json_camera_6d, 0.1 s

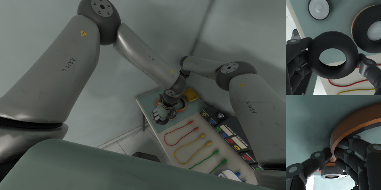R 213 10 748, -34 78 52, 65 60 -47, 0, tips 0 -10 143, 23 11 144, 0 7 147, -23 9 146. L 122 142 593, -1 62 79, 99 -11 9, 73, tips 0 45 144, 23 -40 146, 0 -46 146, -23 -40 146. Base. Camera 625, 0 -61 -79
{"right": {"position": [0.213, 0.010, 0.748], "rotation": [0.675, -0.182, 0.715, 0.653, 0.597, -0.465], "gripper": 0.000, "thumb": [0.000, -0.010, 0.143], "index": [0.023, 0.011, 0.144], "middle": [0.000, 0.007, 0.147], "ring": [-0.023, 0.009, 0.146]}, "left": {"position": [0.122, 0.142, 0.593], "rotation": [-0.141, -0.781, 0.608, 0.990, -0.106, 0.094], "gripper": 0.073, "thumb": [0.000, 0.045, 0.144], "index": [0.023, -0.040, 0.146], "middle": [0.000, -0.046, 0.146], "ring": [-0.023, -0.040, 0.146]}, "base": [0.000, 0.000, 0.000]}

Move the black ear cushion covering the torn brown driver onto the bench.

{"right": {"position": [0.213, 0.010, 0.748], "rotation": [0.675, -0.183, 0.714, 0.653, 0.599, -0.464], "gripper": 0.000, "thumb": [0.000, 0.010, 0.132], "index": [0.023, 0.004, 0.141], "middle": [0.000, -0.009, 0.140], "ring": [-0.023, -0.003, 0.140]}, "left": {"position": [0.119, 0.174, 0.600], "rotation": [-0.019, -0.789, 0.614, 1.000, -0.009, 0.020], "gripper": 0.058, "thumb": [0.000, 0.014, 0.138], "index": [0.023, -0.024, 0.144], "middle": [0.000, -0.024, 0.144], "ring": [-0.023, -0.024, 0.144]}, "base": [0.000, 0.000, 0.000]}
